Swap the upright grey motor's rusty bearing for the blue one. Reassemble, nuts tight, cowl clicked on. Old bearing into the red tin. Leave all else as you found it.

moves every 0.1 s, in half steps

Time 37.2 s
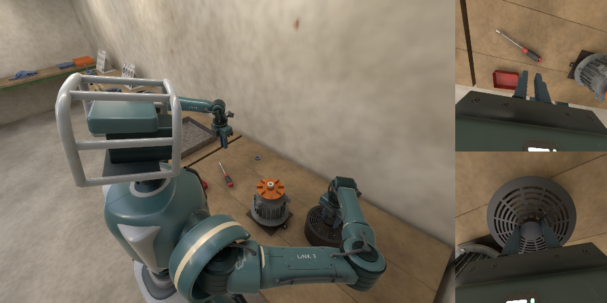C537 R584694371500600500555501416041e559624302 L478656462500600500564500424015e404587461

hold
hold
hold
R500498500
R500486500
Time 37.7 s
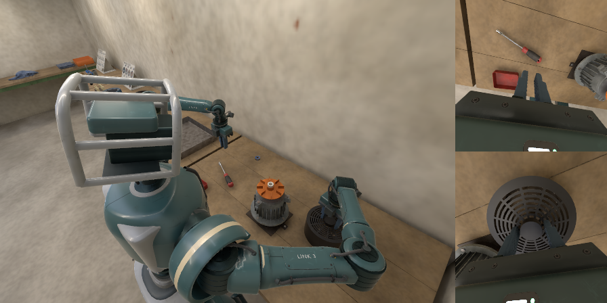C537 R584694371500600500555500416051e559624302 L478656462500600500564500424015e404587461

R497468500498500499500
R479438509498498499500
R456416521
R431408536500496500500
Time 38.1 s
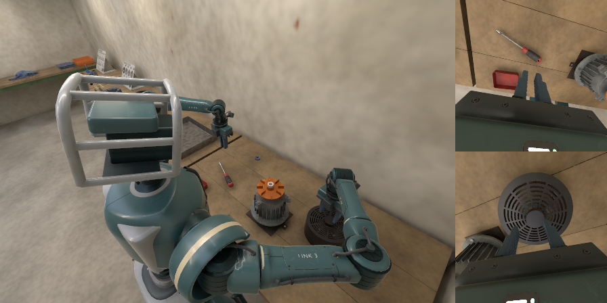C537 R580683373500600500556500417051e559620301 L478656462500600500564500424015e404587461

R411416543499494502500
R401424550499494502500
R395432550499494502500
R392438553500494500500
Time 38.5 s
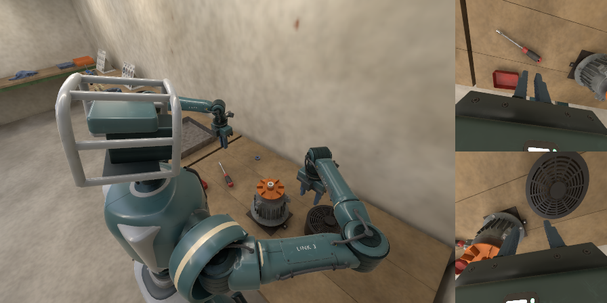C537 R563668382500600499558499419051e559614308 L478656462500600500564500424015e404587461

R390446553502494501500
R385456555500494503500
R385470555499494502500
R406496546500494500500
